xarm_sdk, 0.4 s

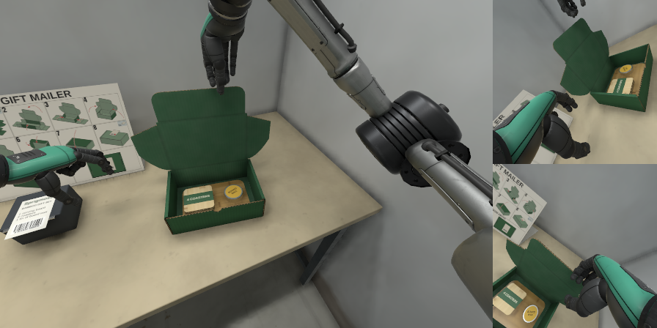R 543 -29 349, -1 -1 -100, 98 19 -1, 30, tips 15 24 124, 21 70 126, 4 70 125, -13 71 121, -27 73 109. L 460 273 174, 21 -14 -97, -78 57 -25, 71, tips 15 -4 124, 24 -89 126, 6 -90 126, -10 -40 66, -21 -39 59. Base. Head -10 38. Camera 117 -15 504, 72 -14 -68, -17 -99 1
right.set_servo_cartesian([543.2, -28.7, 348.9, -179.3, 0.5, 100.9])
right.set_gripper_position(269)
right.move_thumb(15.3, 24.4, 123.9)
right.move_index(20.7, 69.9, 125.5)
right.move_middle(4.2, 69.6, 124.9)
right.move_ring(-12.5, 70.8, 121.5)
right.move_little(-27.4, 72.9, 109.3)
left.set_servo_cartesian([459.5, 273.3, 173.7, -165.3, 0.6, -125.9])
left.set_gripper_position(626)
left.move_thumb(15.5, -3.9, 124.3)
left.move_index(23.6, -89.3, 125.6)
left.move_middle(6.3, -89.9, 125.6)
left.move_ring(-9.8, -40.4, 65.7)
left.move_little(-21.4, -38.9, 59.4)
base.move(0.0, 0.0, 0.0)
head.move(-9.9, 38.4)

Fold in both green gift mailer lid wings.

right.set_servo_cartesian([582.6, 10.0, 360.6, -179.9, 0.4, 93.7])
right.set_gripper_position(271)
right.move_thumb(15.4, 24.1, 124.0)
right.move_index(20.7, 70.1, 125.3)
right.move_middle(4.2, 69.2, 124.8)
right.move_little(-27.3, 72.8, 109.3)
left.set_servo_cartesian([459.8, 273.4, 173.5, -165.2, 0.6, -125.9])
left.set_gripper_position(625)
left.move_index(23.6, -90.0, 125.6)
left.move_middle(6.3, -90.2, 125.6)
left.move_ring(-9.8, -40.4, 65.1)
left.move_little(-21.2, -38.9, 59.5)
base.move(-0.1, -0.2, 0.0)
head.move(-10.0, 38.3)
